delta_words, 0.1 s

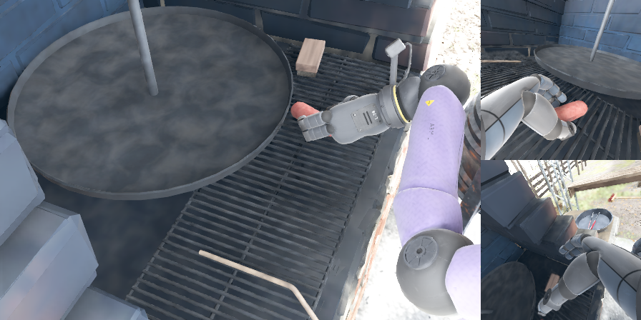R 239 352 761, -84 54 -7, 14 33 93, 83, tips 17 -11 104, 26 92 107, 7 92 107. L 103 597 620, -43 67 61, 82 0 58, 39, tips 17 -11 106, 26 -66 107, 7 -66 107. Camera 1477, -3 74 67, 100 5 0

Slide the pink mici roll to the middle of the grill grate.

R tipaway 0 L close 8t500497500i500505500m500505500
